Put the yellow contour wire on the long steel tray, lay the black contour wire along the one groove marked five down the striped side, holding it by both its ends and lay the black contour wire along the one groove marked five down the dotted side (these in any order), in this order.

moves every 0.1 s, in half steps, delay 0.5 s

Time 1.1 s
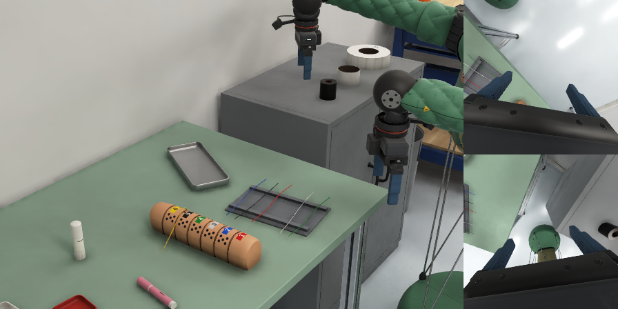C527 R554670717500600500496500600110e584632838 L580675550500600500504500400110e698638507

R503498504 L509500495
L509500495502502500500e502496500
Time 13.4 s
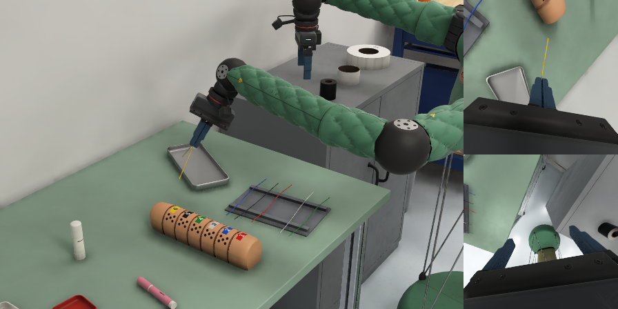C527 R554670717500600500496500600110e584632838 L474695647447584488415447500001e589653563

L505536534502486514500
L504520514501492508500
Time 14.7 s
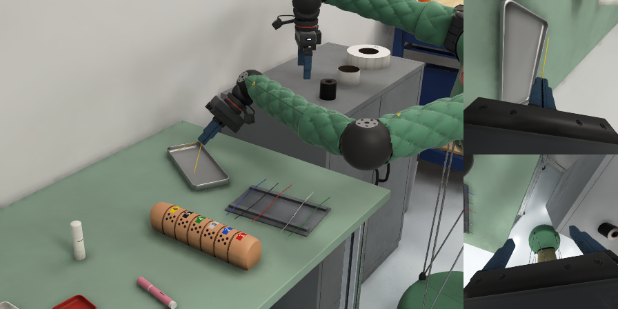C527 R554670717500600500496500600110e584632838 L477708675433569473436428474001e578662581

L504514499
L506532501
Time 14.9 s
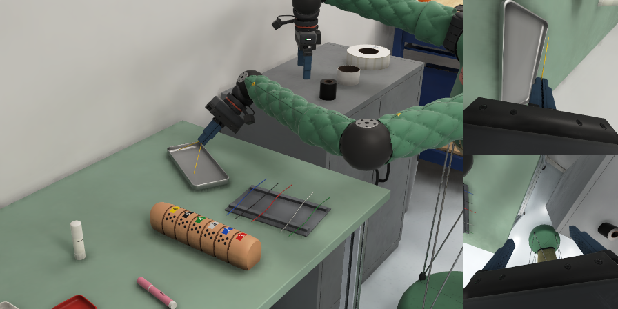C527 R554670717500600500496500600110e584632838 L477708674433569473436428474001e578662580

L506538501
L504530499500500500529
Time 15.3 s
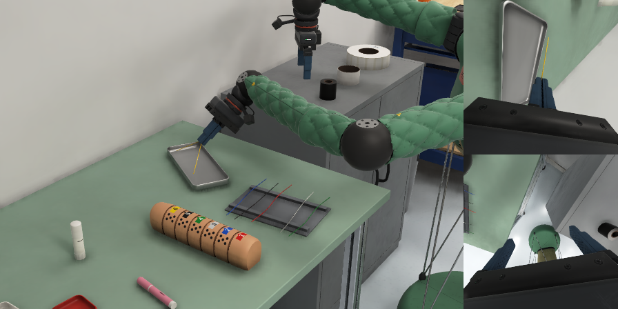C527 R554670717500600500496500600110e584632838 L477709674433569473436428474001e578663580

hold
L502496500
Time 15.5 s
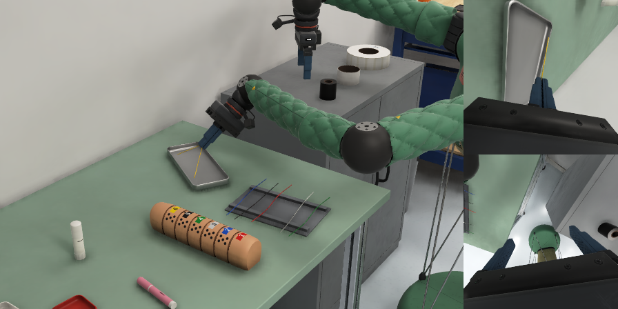C527 R554670717500600500496500600110e584632838 L477713675433569473436428474001e578665581

hold
hold
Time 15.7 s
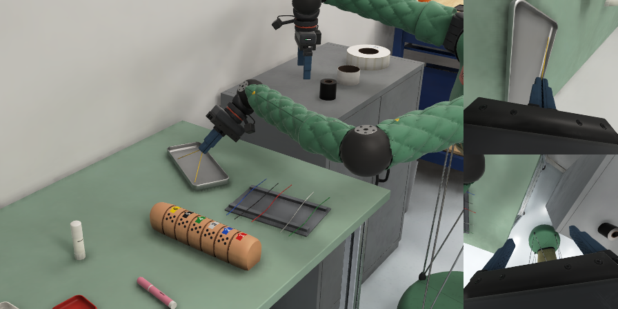C527 R554670717500600500496500600110e584632838 L478716675433569473436428474015e579667581

hold
L508488501e495496509
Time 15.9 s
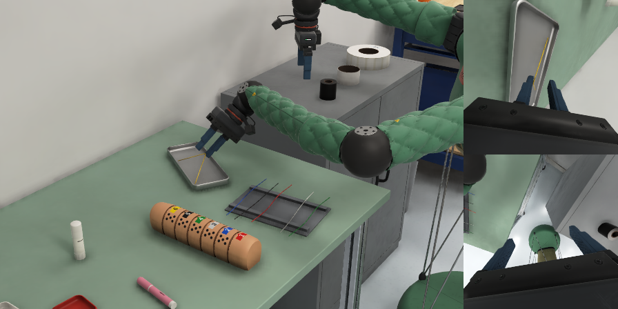C527 R554670717500600500496500600110e584632838 L478716675433569473436428474030e579667581

R501498496500502500496 L516476502
R500504486498510498500 L526464496502504498500
R496512472495520497488 L530458484501510494500
R489524453491536495500 L528466456502520488500
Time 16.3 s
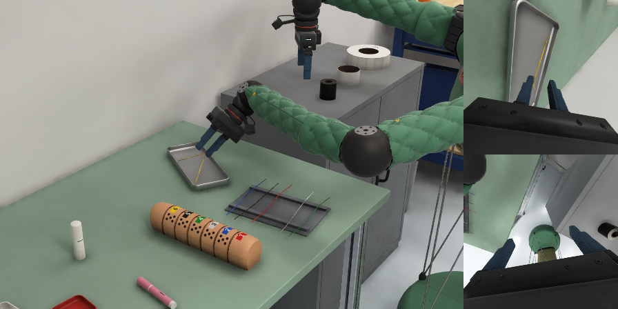C527 R554670717500600500496500600110e584632838 L478716675433569473436428474030e579667581

R485534435487548496491 L526476430504528483497
R481542426487558494500 L524482416505534479500e553488418
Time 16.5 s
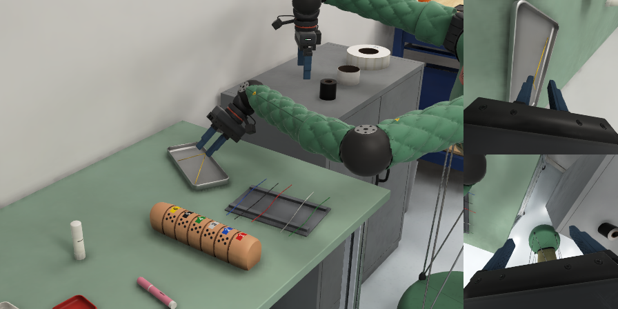C527 R554670717500600500496500600110e584632838 L479714675433569473436428474030e579665580

R479546420485562492491 L524482414505536477500e557488419
R477544422485562492500 L526484415505536477500e556494427
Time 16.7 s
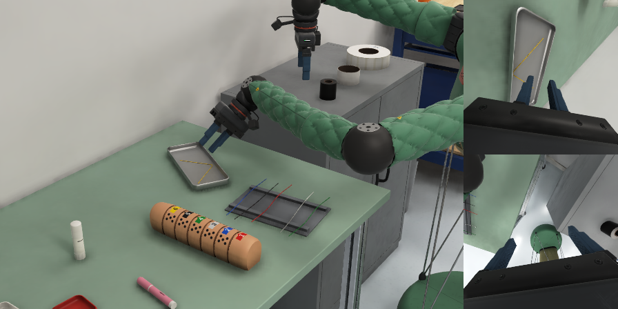C527 R554671715502600498503502600098e583633836 L482710674434570475434429476030e580663577

R477546422483564492490 L526490415505536477500e555498434
R479542424483562492500e473534455 L527498417503534479500e550500440
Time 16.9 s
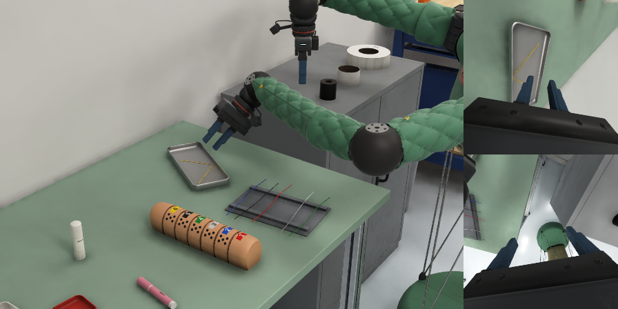C527 R552675709503600494519506598089e580635833 L484708667436574482428433482030e585662568

R477544424483562492491 L526502415503534479500
R475542423483562492500 L528508415505536477497
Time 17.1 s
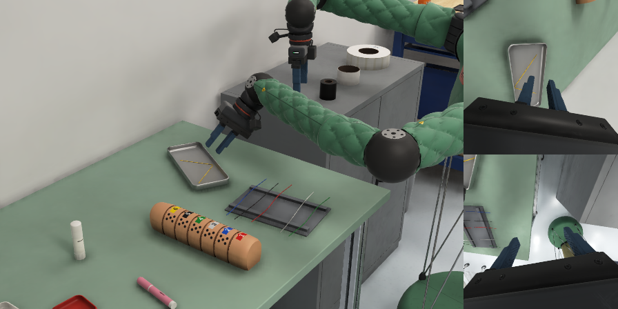C527 R549680700504599488541509591080e577637829 L487706658440580491421440491027e592659559

R473546425483564492491 L528514415505536477500
R473546425485564492500 L527518419503536477500
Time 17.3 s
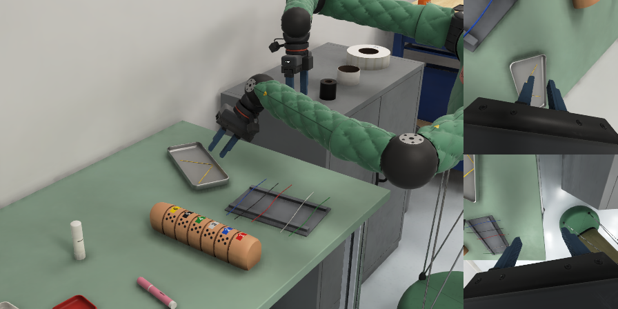C527 R547685692503598482561512578070e574640824 L489705649446584500416446501027e598658551

R473544425485564494490 L527522419503536477500
R473544425483564494500 L529526419503536479500e522516483
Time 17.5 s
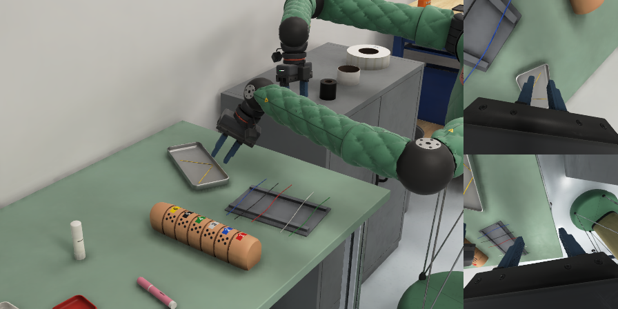C527 R544690684502597476577514562061e572642820 L492706641453588507413452511027e605658544

R475544425483564494491 L529528421503534479500e516514488
R474542429483564492500 L525522434503528481500e507510495
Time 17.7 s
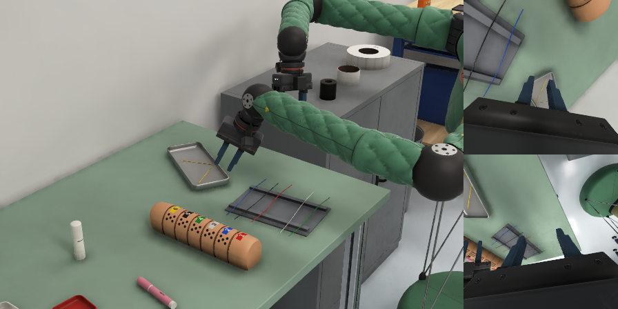C527 R541695676499596471589514542052e570646815 L495707631462591514411459522024e610659539

R474542429483564492492 L518516445502524486500
R474540433485560494500 L514512460501518490500
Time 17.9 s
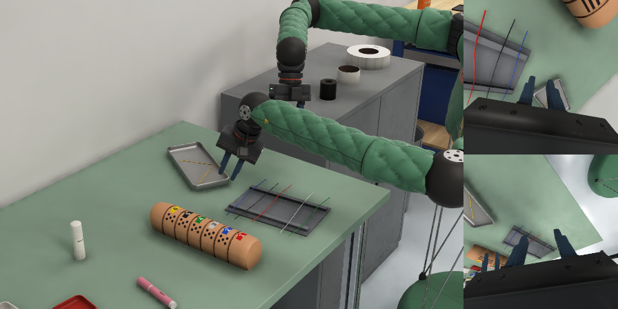C527 R538700668495594467597513520042e567649810 L497710623471594519412466533024e614660536

R477536439487552496497e484530430 L512506474501512492500
R484526456490540497500 L507502489
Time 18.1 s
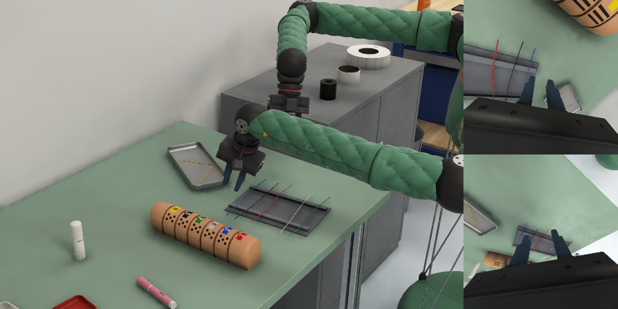C527 R535705660489592463599511497033e565652804 L500713614481595524414472543024e618661533

R490514471492528497500 L504498499500502498500
R496504488496516499500
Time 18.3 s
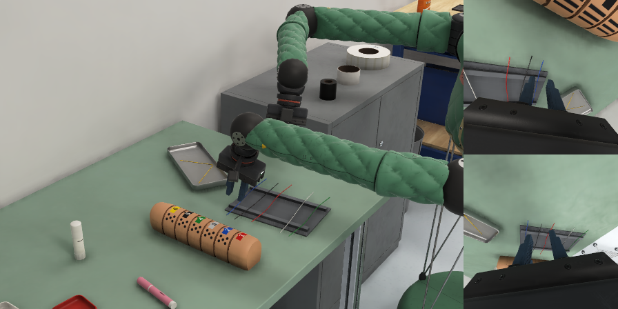C527 R533710652483591461596506473025e563655798 L502716608488596526417476550024e620662532

R498500498
hold
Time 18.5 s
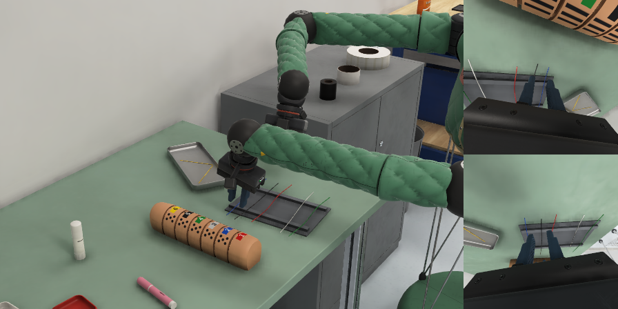C527 R530714645478589461589503455022e562658791 L503717605493596527419478554024e620662532

hold
hold
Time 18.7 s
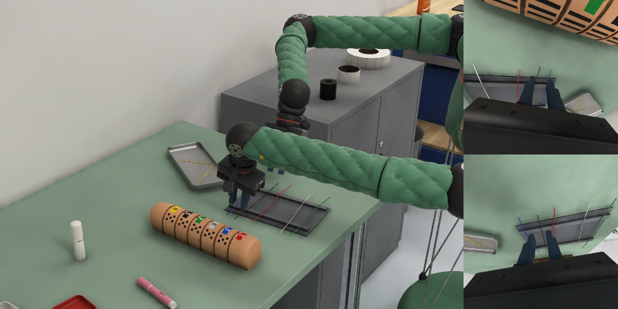C527 R529716641475589461584500446022e561659788 L503717604494596528419479555024e620663532

hold
R505496503
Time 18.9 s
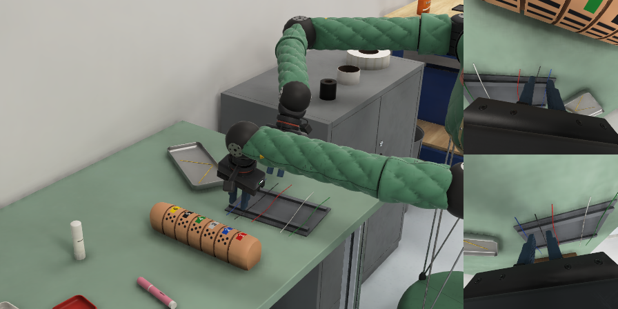C527 R528716641474588461582500443022e561660787 L503717604494596527419479555024e620663532

R505494505 L501496506
hold
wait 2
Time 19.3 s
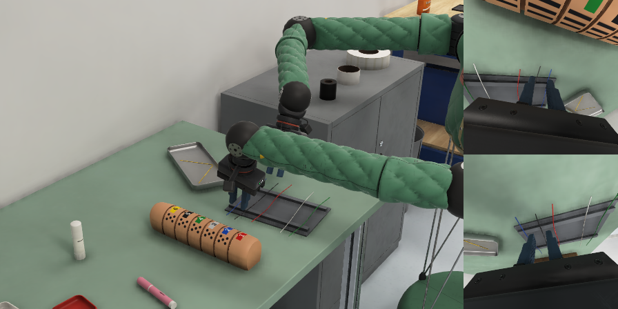C527 R528716641474588461582500443022e561660787 L503717604494596527419479555024e620663532

R502510502500498500497 L502510500500500500495
R502524502500498500494 L504524501500500500492
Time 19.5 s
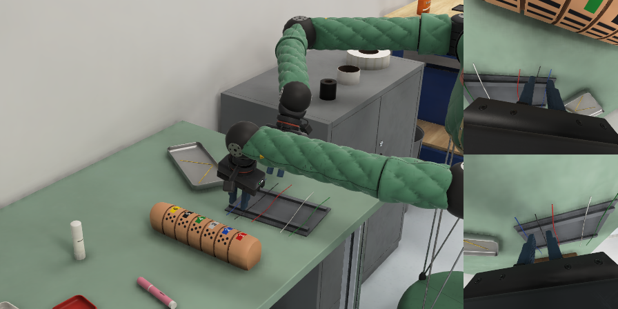C527 R528716641474588461582500443022e561660787 L503717604494596527419479555024e620663532

R501536504 L504534501
R501536504 L502534502
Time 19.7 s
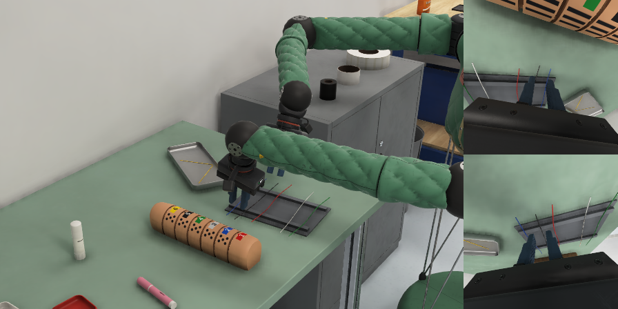C527 R528716641474588461582500443022e561660788 L503717605494596527419479555024e620663532

R501530504498500502500 L502528502e489514510
R502522502 L502520502e487506510
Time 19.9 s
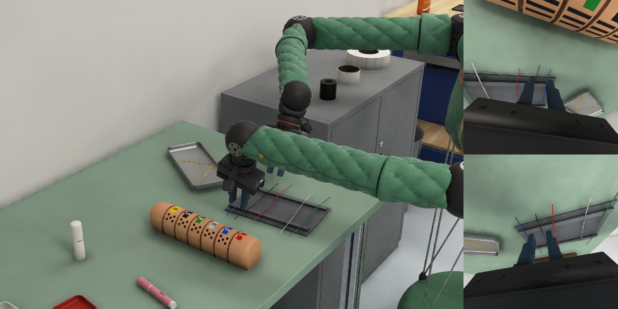C527 R528717641474588461583500444022e561660788 L503718605494596527419479555024e620663532

R504512501 L502508502e487506510
L502502502e489512510
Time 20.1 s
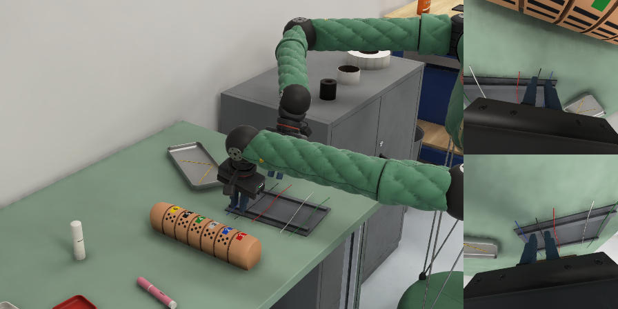C527 R528721641474589461583500444016e561663788 L503722605494596527419479555016e620665532

hold
R502496502500500500484 L502498502498500500484
